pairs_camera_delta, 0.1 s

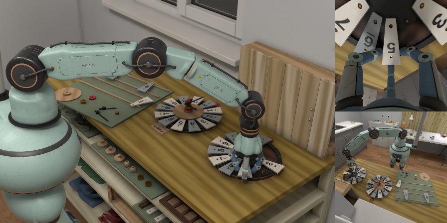R 261 202 1496, -1 88 47, 74 32 -59, 44, tips 0 -30 146, 27 15 146, -25 14 146. Base. Camera 974, 0 -86 -51

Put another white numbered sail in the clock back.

position x=+0 y=+0 z=+0 grip=+4 thumb thumb_x=+0 thumb_y=-2 thumb_z=+0 index index_x=+1 index_y=+1 index_z=+0 middle middle_x=-2 middle_y=+1 middle_z=+0 | base forward=+0 left=+0 turn_left=+0.0
